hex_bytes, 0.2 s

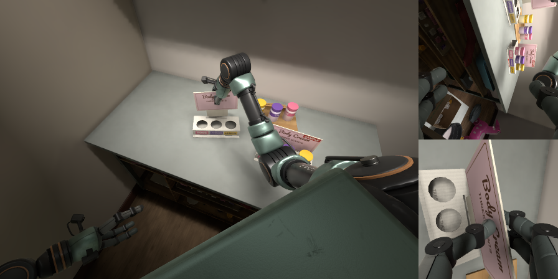R 29 507 589, -21 87 45, 12 -43 89, 0, tips 0 0 141, 12 14 147, -12 14 147. L -213 545 113, 69 47 55, 40 -88 24, 100, tips 0 59 145, 12 -58 147, -12 -58 147. Base. Camera 1464, 0 81 59, 100 0 0

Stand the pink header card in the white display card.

7FD7F68138107FB801FF2800800800800800800800800800800800800800800800358800800800800800800800800800800800800
